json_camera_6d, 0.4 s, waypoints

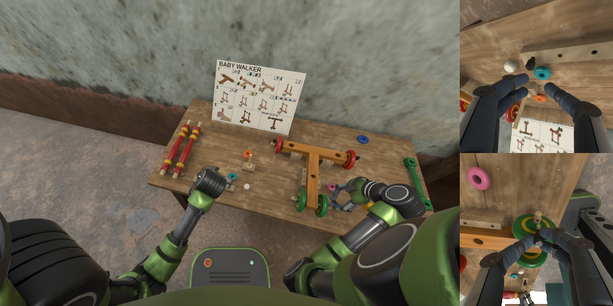R 408 188 728, -28 52 81, 0 84 -54, 6, tips 0 -11 146, 12 13 147, -12 11 146. L -22 114 814, 41 21 89, -79 -40 46, 23, tips 0 21 145, 12 -19 147, -12 -19 147. Base. Head 0 57. Camera 841, 0 -54 -84
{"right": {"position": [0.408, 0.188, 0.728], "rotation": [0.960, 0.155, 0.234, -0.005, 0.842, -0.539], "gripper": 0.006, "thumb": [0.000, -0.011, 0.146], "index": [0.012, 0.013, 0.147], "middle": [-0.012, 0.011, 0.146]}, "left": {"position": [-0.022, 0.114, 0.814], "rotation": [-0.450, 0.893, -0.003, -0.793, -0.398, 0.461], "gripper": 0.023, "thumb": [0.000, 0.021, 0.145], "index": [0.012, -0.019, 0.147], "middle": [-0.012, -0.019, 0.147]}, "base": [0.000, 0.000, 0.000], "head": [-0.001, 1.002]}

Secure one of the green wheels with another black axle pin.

{"right": {"position": [0.408, 0.188, 0.728], "rotation": [0.960, 0.155, 0.234, -0.005, 0.842, -0.539], "gripper": 0.000, "thumb": [0.000, -0.005, 0.144], "index": [0.012, 0.007, 0.144], "middle": [-0.012, 0.007, 0.145]}, "left": {"position": [-0.008, 0.130, 0.815], "rotation": [-0.810, 0.587, -0.007, -0.543, -0.744, 0.390], "gripper": 0.023, "thumb": [0.000, 0.020, 0.145], "index": [0.012, -0.019, 0.147], "middle": [-0.012, -0.019, 0.147]}, "base": [0.000, 0.000, 0.000], "head": [-0.001, 1.002]}
